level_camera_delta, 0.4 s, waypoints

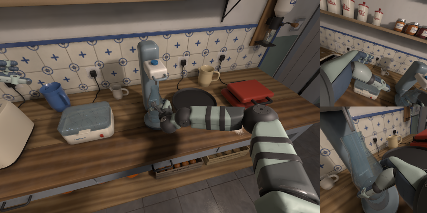R -20 492 529, -66 43 62, 68 0 73, 78, tips 13 -10 103, 16 83 106, 3 78 105, -10 78 102. L -316 164 280, 58 44 69, 76 2 -65, 81, tips 13 10 103, 18 -89 104, 3 -89 105, -11 -90 102. Camera 629, 0 69 72, 100 0 0

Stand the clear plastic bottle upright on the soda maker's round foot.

R507504513500500501485t502515503i500494501m501496500r500499500 L500500500
